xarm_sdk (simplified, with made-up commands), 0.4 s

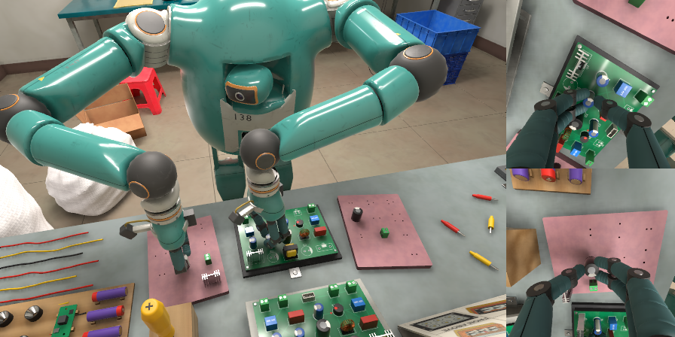R 454 -230 57, -1 -1 -100, -100 -9 1, 12, tips 0 -16 145, 12 13 146, -12 13 146. L 430 -44 44, 5 4 -100, -89 -45 -6, 5, tips 0 12 145, 12 -9 146, -12 -11 146. Base. Camera 808 -127 594, -73 11 -67, 19 98 -4
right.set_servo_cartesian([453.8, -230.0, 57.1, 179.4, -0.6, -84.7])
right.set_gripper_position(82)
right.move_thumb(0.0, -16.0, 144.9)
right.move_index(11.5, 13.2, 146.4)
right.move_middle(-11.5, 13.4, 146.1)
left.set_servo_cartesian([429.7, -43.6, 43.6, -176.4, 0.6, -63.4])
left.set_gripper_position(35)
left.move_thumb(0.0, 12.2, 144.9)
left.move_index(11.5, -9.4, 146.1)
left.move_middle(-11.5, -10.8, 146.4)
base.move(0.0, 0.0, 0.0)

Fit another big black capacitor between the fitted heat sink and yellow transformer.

right.set_servo_cartesian([453.2, -229.1, 100.8, 179.4, -0.6, -84.7])
right.set_gripper_position(0)
right.move_thumb(0.0, -3.0, 139.9)
right.move_index(11.5, 2.2, 142.5)
right.move_middle(-11.5, 5.4, 143.1)
left.set_servo_cartesian([429.2, -43.1, 43.5, -176.4, 0.6, -63.4])
left.set_gripper_position(93)
left.move_thumb(0.0, 15.2, 144.9)
left.move_index(11.5, -14.1, 146.1)
left.move_middle(-11.5, -15.5, 146.4)
